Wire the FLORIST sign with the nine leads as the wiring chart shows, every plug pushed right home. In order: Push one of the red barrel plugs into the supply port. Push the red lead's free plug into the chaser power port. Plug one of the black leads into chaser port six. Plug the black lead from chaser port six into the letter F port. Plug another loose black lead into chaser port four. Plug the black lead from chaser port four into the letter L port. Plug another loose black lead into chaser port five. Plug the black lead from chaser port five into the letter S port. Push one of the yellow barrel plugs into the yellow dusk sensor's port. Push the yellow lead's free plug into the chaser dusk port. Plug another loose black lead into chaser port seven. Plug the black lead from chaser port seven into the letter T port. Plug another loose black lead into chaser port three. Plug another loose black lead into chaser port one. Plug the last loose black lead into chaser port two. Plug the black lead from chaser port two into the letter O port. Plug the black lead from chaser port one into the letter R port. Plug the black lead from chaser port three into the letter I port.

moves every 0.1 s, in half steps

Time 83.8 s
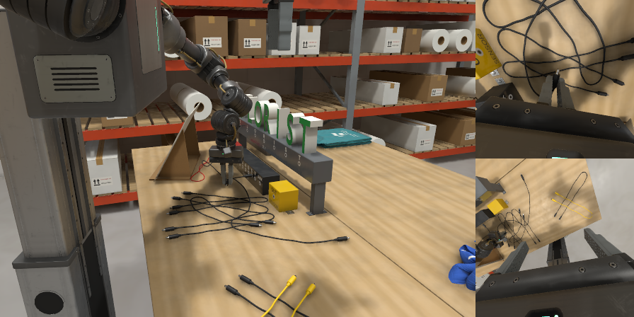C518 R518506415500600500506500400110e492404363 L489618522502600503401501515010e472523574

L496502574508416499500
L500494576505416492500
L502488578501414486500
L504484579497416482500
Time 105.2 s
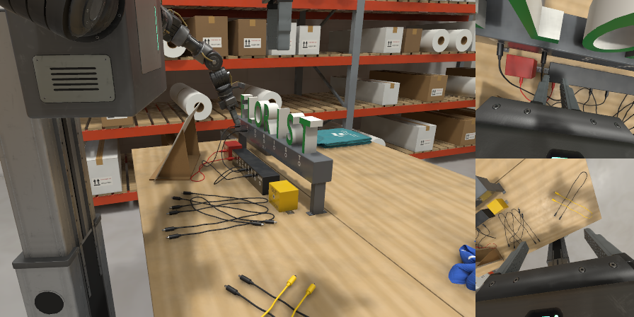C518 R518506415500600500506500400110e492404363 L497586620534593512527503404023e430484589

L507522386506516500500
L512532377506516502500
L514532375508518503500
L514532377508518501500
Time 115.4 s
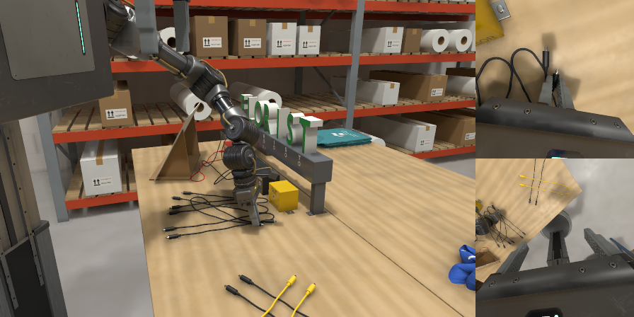C518 R474506378500600500480500402110e436404334 L513635482524597495477500403011e473533534

L500486498
L500470500
L500454502
L497442514500498500500
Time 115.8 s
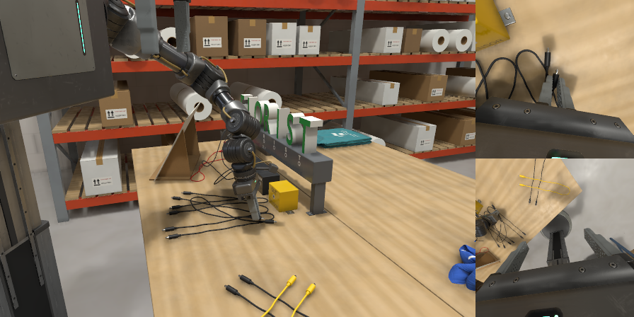C518 R475506378500600500480500402110e436404334 L513628482524597494477500403011e473530536

L494438528500496500500
L487444555500490500500
L482452577500484498500
L475468602502480498500
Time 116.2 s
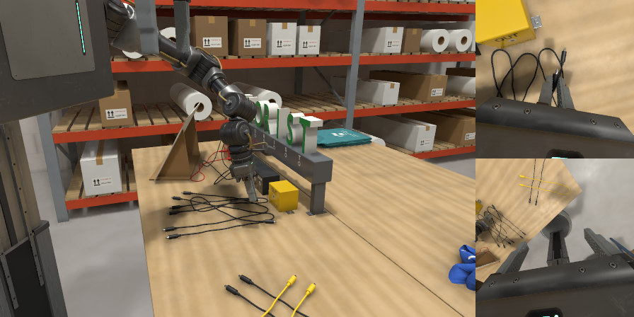C518 R475506378500600500480500402110e436404334 L511618492525597496484500401011e469522545

L472478618502478498500e440446565
L470484626500478496500e434438565
L470484626500478496500
L469484628500476494500
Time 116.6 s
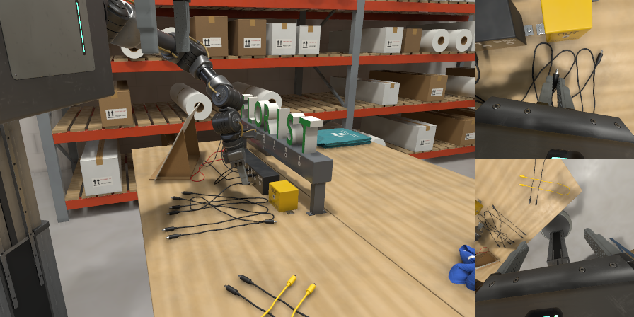C518 R474506378500600500480500402110e436404334 L504614519527596501500501400011e456511557

L469484628500476494500
L469484630500476494500
L469484628500476494500
L470484626500476494500
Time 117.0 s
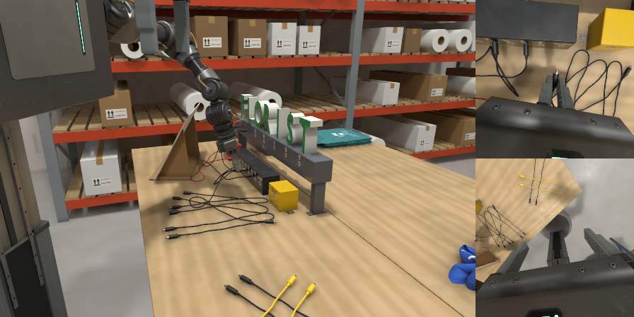C518 R474506378500600500480500402110e436404334 L499611541530595506515501401011e444499565

L472484624500478494500
L478488619500480494500
L487494605500484494500
L501500582500488496500
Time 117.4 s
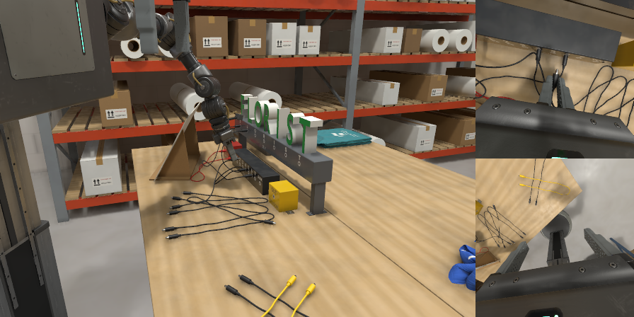C518 R474506378500600500480500402110e436404334 L494609566533594510530500404011e438492568

L511504559500492498500
L515508535
L515508517
L509504507
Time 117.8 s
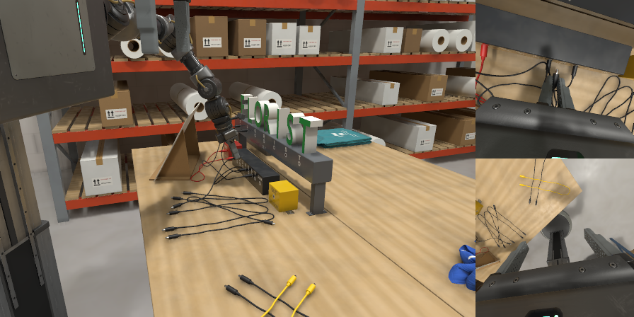C518 R475506378500600500480500402110e436404334 L497611573533594511532500405011e438493568

hold
hold
hold
L500500500500498500500
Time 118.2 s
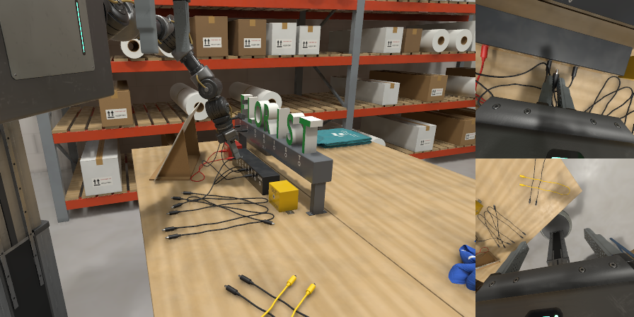C518 R474506378500600500480500402110e436404334 L497610573533594511532500405011e439493567

hold
hold
L502506496
L503516492500500504500
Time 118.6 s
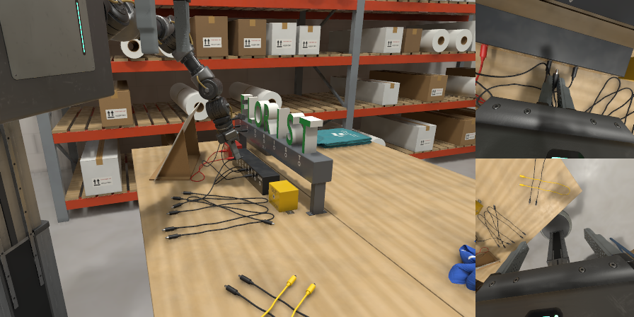C518 R474506378500600500480500402110e436404334 L497611573533594512533500406011e439494567

L505530488497500508500
L509540487495500510500
L511548487497500512500
L511550487497500512500
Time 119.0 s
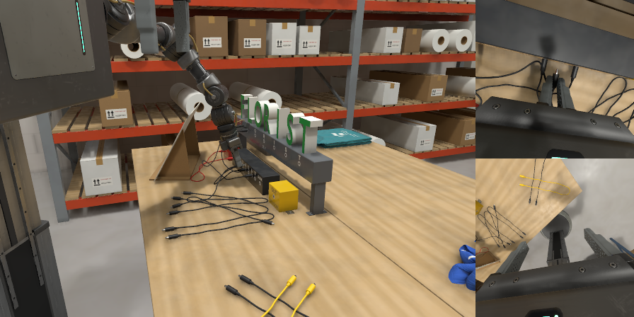C518 R474506378500600500480500402110e436404334 L499620571526596509533500406011e443501565

L513542491497500508500
L512530495498500506500
L512520501
L514512503
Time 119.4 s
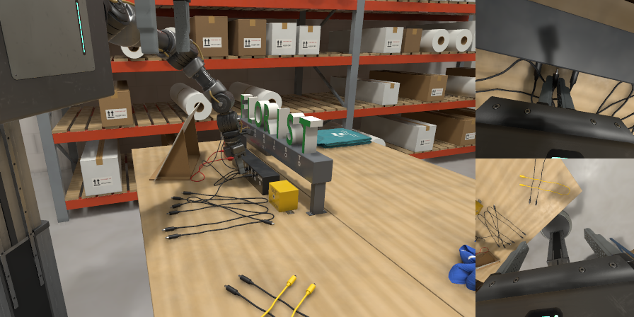C518 R474506378500600500480500402110e436404334 L502626570523597508533500406011e448508562

L514506505
L516502505
L517500507e515502493
L521500510
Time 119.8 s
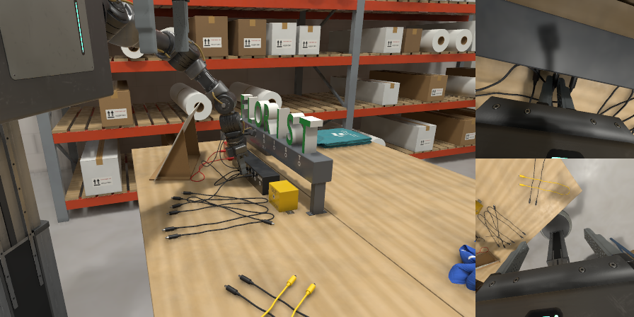C518 R474506378500600500480500402110e436404334 L504626570522597507533500405011e450510561

L523500510
L525500510
L525500510
L521500508
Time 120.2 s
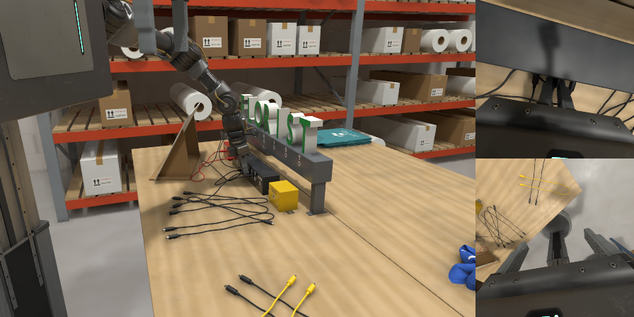C518 R474506378500600500480500402110e436404334 L505626571521598507533500405011e451510560

hold
hold
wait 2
L514500505
L506500502502498494512
